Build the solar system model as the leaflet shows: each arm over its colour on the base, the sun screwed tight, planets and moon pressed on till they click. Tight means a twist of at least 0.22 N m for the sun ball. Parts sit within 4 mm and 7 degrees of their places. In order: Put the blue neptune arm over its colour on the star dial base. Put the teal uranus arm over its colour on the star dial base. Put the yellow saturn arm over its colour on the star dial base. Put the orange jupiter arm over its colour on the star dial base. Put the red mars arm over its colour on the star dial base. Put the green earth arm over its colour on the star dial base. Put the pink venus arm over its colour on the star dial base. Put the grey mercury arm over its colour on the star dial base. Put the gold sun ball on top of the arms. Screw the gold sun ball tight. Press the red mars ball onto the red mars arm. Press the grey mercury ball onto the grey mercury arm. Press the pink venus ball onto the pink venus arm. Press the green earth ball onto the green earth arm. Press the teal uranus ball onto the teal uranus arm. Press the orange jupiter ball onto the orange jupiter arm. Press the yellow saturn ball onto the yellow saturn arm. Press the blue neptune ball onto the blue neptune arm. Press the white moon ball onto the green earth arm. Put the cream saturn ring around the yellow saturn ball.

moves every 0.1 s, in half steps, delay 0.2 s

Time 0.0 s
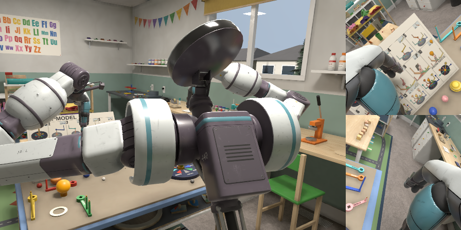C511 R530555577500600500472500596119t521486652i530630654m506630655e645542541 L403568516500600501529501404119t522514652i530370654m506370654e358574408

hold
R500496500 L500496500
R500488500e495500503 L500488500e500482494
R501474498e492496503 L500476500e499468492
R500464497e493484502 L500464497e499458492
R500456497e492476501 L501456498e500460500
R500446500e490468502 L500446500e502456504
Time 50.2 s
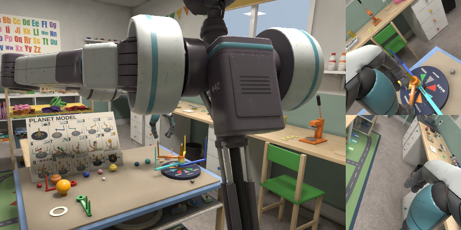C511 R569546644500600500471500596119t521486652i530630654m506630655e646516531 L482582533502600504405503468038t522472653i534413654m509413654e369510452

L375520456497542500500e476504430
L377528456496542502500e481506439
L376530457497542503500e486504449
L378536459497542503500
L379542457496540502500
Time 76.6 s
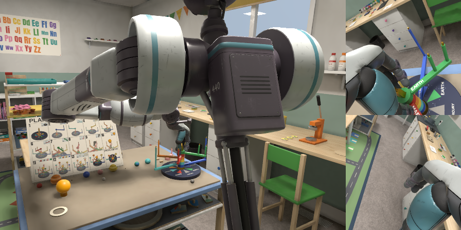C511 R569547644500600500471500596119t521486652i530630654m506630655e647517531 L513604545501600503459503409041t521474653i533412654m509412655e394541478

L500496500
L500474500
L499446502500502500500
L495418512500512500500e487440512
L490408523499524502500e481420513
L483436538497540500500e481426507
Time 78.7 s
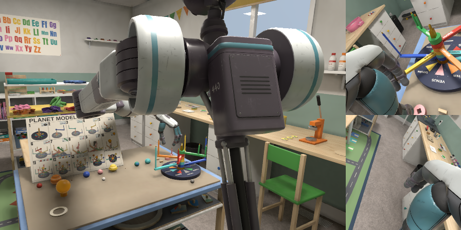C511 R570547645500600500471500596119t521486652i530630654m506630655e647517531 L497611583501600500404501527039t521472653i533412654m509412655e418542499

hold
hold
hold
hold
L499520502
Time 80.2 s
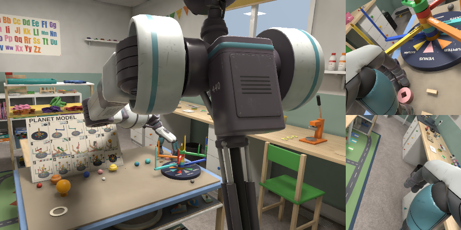C511 R569546644500600500471500596119t521486652i530630654m506630655e646517531 L495628583500600500404500527039t520472653i533412654m509412655e424549499

L500504500m500505500
Lt501495500i500504500m500506500
Li500504500m500506500
Lt501495500i500504500m500506500
Lt500494500i500504500m500506500
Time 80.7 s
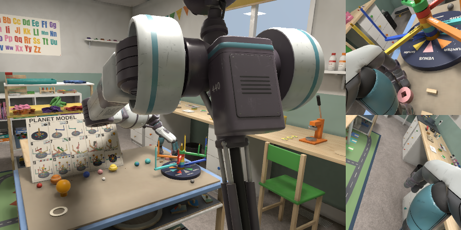C511 R569547644500600500471500596119t521486652i530630654m506630655e646517531 L495628584499600500404499527031t521470653i533418654m509420655e424549499

Lt500494500i500504500m500506500
Lt500492499i500504500m500503499
Lt500497499i500504500m500500499
Li500505500
Lt501489498i500502499m499505498
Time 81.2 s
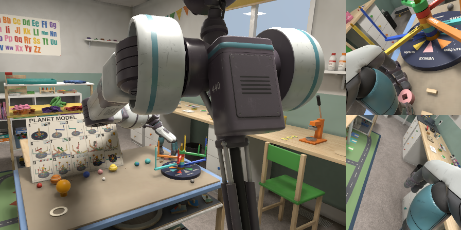C511 R569547644500600500471500596119t521486652i530630654m506630655e647517531 L495628583499600500404499527025t521469654i533423655m509425655e424549499

Lt502478495i499506498m499510497
Lt503467491i498510496m499514495
Lt504466489i498512495m499514494
Li498513495
hold
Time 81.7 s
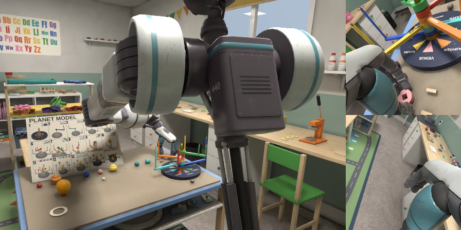C511 R569547644500600500471500596119t521486652i530630654m506630655e646517531 L495628584499600500404499527022t521467654i534424654m509426654e424549499

Lt503468490m499515494
hold
L503500500
L501480498
L503452497498498499500
L503412490500492500500e461462496
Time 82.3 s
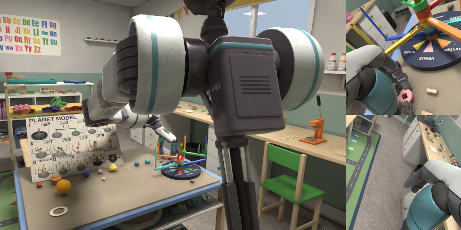C511 R569547645500600500471500596119t521486652i530630654m506630655e647517531 L496625583500600500404500527021t522466654i534424654m509426655e423549498

L509388477500486500500e444452486
L519382453500470500500e422454468
L530392431498454499500e410454452
L535412416498444499500e409446446
L538430412498442499500e419448447
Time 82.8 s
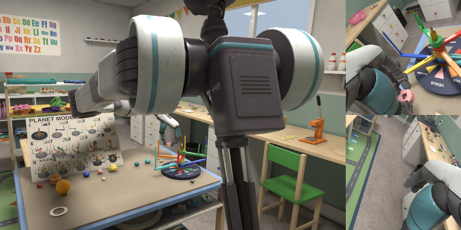C511 R569547644500600500471500596119t521486652i530630654m506630655e647517531 L500598573499600501400499501021t522466654i534424654m509426655e407537492

L540448410500442497500e434460451
L540462413500442497500e450488454
L539468415500444497500e468526457
L534476426498450499500e483540467
L527486441498460499500
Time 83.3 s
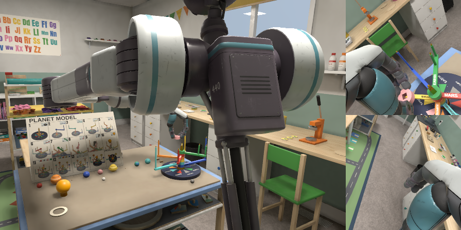C511 R569547644500600500471500596119t521486652i530630654m506630655e647517531 L510586553500600501410500456021t522466654i534424654m509426655e392531480

L516490466500476500500
L506496487500490500500t501469490m499516493
hold
hold
L500516506504502501500
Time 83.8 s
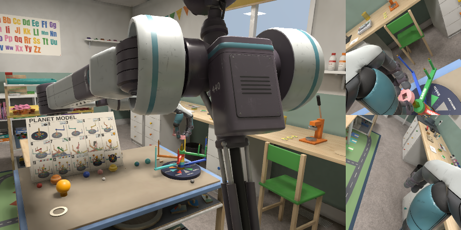C511 R569547644500600500471500596119t521486652i530630654m506630655e647517531 L514583544500600500421500439021t521466654i534424654m509426655e391534478

L501532508509502502500
L502546507
L500548503
L500550500
L500550500502500501500
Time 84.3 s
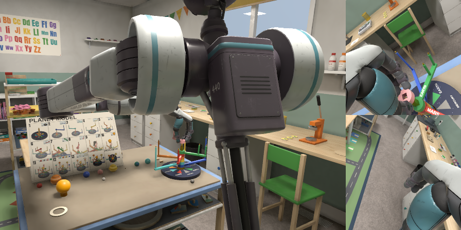C511 R569547644500600500471500596119t521486652i530630654m506630655e647517531 L514591546499600504421501439021t521466654i534424654m509426655e392539477

L500538500
L500526503e501508496
L500514503e498500499
hold
hold
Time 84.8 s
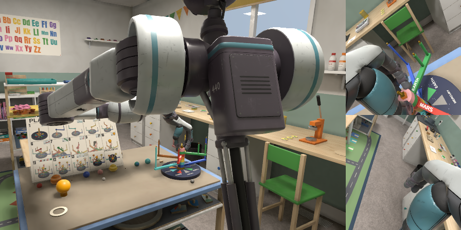C511 R569546644500600500471500596119t521486652i530630654m506630655e646516531 L514600546499600504420501439021t521467654i534424654m509427655e392543475

hold
Lt501476493i498510497m499512494
Lt500492498i499503499m500504498
Lt500501500i500499500m500499500
hold
Li500499500m500499500
Lt500499500i500499500m500499500
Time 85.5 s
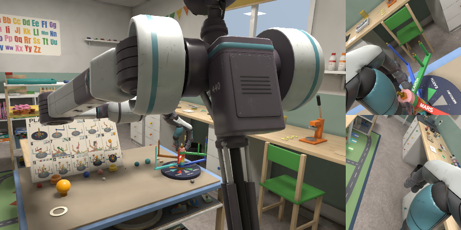C511 R569547644500600500471500596119t521486652i530630654m506630655e647517531 L514600546499600504420501439025t521470654i534423654m509425655e392543475

Lt500502500i500497500m500497500
Lt500504499i500492500m500492500
Lt500506499i500489500m500488500
Lt500503500i500493501
Lt500499500
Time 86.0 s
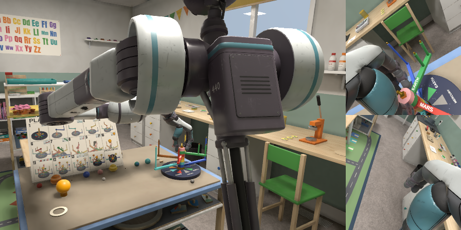C511 R569547644500600500471500596119t521486652i530630654m506630655e647517531 L514600546499600504420501439039t521474653i534413654m509416655e392543475

Lt500497500
L500496500
L500476500
L499448502t500499500
L489418509500492500500
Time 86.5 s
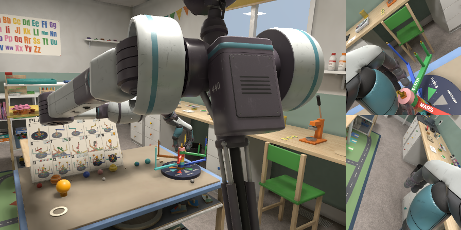C511 R569547644500600500471500596119t521486652i530630654m506630655e647517531 L514599546499600504420501439039t521472653i534412655m509412655e392542476

L472406523500482500500
L443442548500466497500e478468489
L415494572500448497500
L396528585500438497500
L393534588500438497500
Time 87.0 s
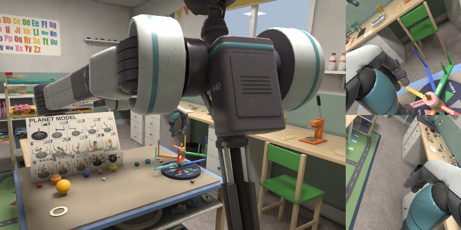C511 R570547644500600500471500596119t521486652i530630654m506630655e647517531 L503583555499600504437502422038t521471653i534412655m509412655e388535474

L395536586500438497500e497520485
L396536585500436500500e504518495
L396538582502434501500e510520501
L393542577502430501500e515526505
L388546570502422501500e519528508
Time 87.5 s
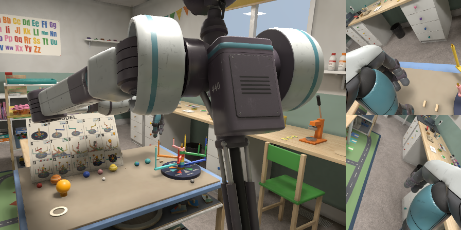C511 R569547644500600500471500596119t521486652i530630654m506630655e647517531 L475592577500600502489502401038t522471653i534412655m509412655e387540471

L383550560500416500500e525530514
L382552549500412500500e530532518
L381552541500408503500e536530523
L385554533499408504500e542530531
L392550528499412504500e547526535
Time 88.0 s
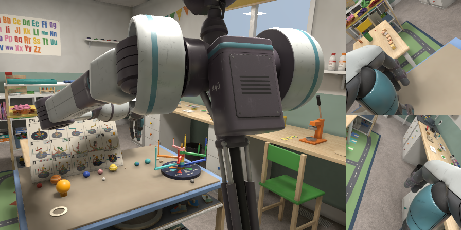C511 R569547644500600500471500596119t521486652i530630654m506630655e646517531 L442606592501600501567500425038t522471653i534412655m509412655e394547474

L415542519499430504500e542520531
L443528514499452504500e533512526
L471516507500476503500
L492508501500492503500
hold
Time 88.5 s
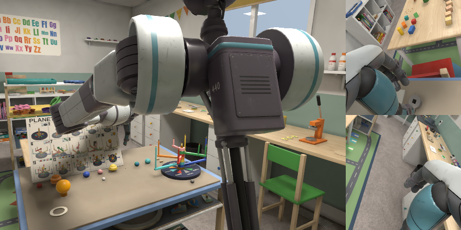C511 R569547645500600500471500596119t521486652i530630654m506630655e646517531 L425613596501600500593499463038t522471653i534412655m509412655e402552481

hold
hold
L500502500
L499502502
hold
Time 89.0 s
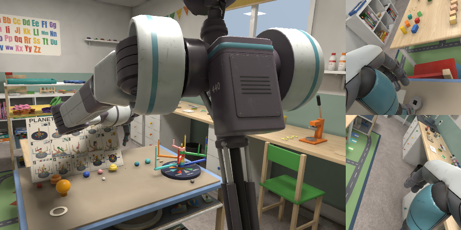C511 R569547644500600500471500596119t521486652i530630654m506630655e647517531 L425613596500600500593500463038t522471653i534412655m509412655e403552481

hold
hold
L500520500500502500500
L500540500500504500500
L500556500500506500500
L500556503500506500500
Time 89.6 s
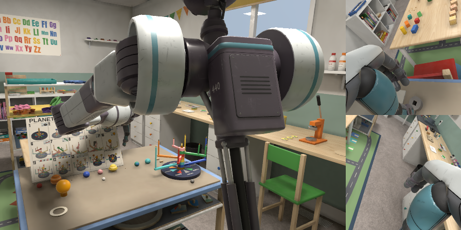C511 R569547644500600500471500596119t521486652i530630654m506630655e647517531 L425617596500600500592500461038t522471653i534412655m509412655e403554481

L502548501e508512497
L500534500
L497514500
hold
hold
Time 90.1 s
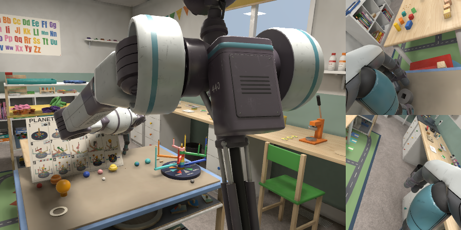C511 R569547644500600500471500596119t521486652i530630654m506630655e646516531 L425627597500600500591500459038t522471653i534413655m509412655e405557480

Lt500499500i499503500m500502500
Lt500495500i500506500m500506500
Li500506500
Lt500496500i500507500m500506500
Lt500496500i499508499m500506500
Lt500496500i499509499m500506500
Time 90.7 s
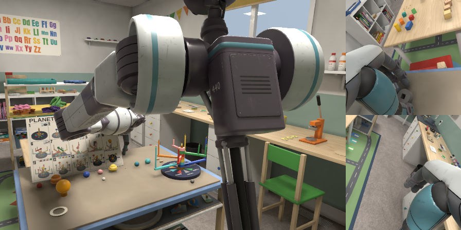C511 R569547644500600500471500596119t521486652i530630654m506630655e646517531 L425627597499600501591501459030t522467653i535415656m509418655e405557480

Lt500501500i499509499m500500499
Li500506500
Lt500489497i499505498m500507497
Lt502477494i499509497m499512496
Lt503468490i498513495m499516495
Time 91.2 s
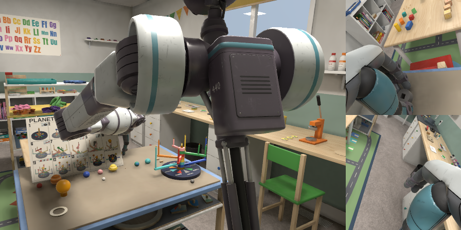C511 R569547644500600500471500596119t521486652i530630654m506630655e646517531 L425627597499600500591501459025t522467653i534423655m509420654e405557480

Lt503470490
Lm499515494
Lm499516494
hold
L500500500
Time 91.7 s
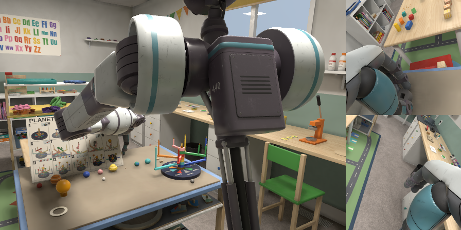C511 R569547644500600500471500596119t521486652i530630654m506630655e647517531 L425627597500600500591500459021t522464653i534424654m509421655e405557480

L500480500
L503454500
L514416496t501478494i498510497m500513495e482470506
L535394490500498500500t501481494i498509497m500512495e485464511
L569400480500496500500t501478493i498510496m500514494e503472521
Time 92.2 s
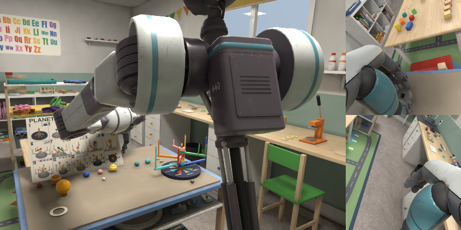C511 R569547645500600500471500596119t521486652i530630654m506630655e646517531 L426618597500600500591500459021t522464653i534424655m508421655e403554480

L601418474498494499500t502474492i498511496m499515494e522486529
L619440465497492500500t502472490i498513495m499516493e537498534
L625448462497492500500i498512496e545504536
L624454453497494500500e548506536
L622456444497494500500e537482540
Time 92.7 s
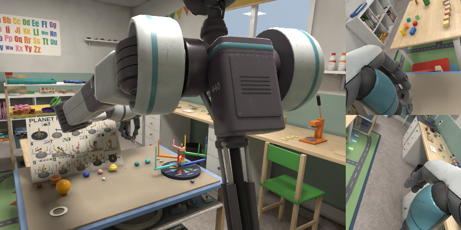C511 R569547644500600500471500596119t521486652i530630654m506630655e647517531 L447599590500600501593501464021t522464653i534424654m509421655e408551486

L613462436497494500500e515424550
L603464435497494500500e506380558
L596468427496494502500e512370557
L600470417494494500500e526380556
L604468412496494499500e541388554
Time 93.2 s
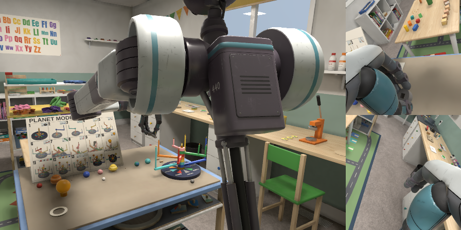C511 R569546644500600500471500596119t521486652i530630654m506630655e646517531 L477589575500600502595501468021t522464653i534424654m509421655e413532499

L602468411496494499500e555400550
L602472411496494499500e566416546
L600482414e573436544
L581500433496496499500e567454536
L553518456e553464524
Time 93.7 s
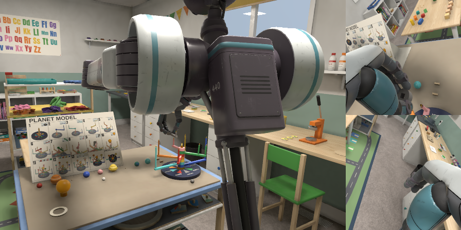C511 R569546644500600500471500596119t521486652i530630654m506630655e646517531 L504581553500600502596501473021t522464653i534424654m509421655e426508511

L525520480497498500500e531476513
L509510492
Lt502473491
L500498500t501480494i498509497m500513494
Lt501481495i498508498m500513495
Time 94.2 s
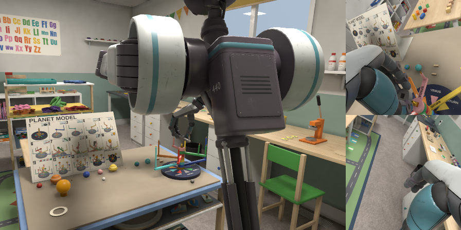C511 R569547644500600500471500596119t521486652i530630654m506630655e646517531 L514584544500600501597501475021t522464653i534424654m509421655e434503514

hold
hold
hold
hold
L502510501497500500500e506494502
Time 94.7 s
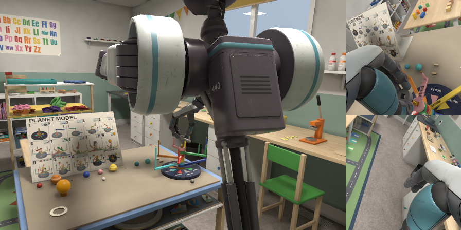C511 R569547644500600500471500596119t521486652i530630654m506630655e647517531 L514584545500600500597500475022t522465653i534424655m509421654e434503514

L505522504e512488505
L503532505497500500500e513484506
L502538504e512496505
L500538503498500499500t501476493i498509497m499514494e506510502
L500534500t501478493i499508497m499513494
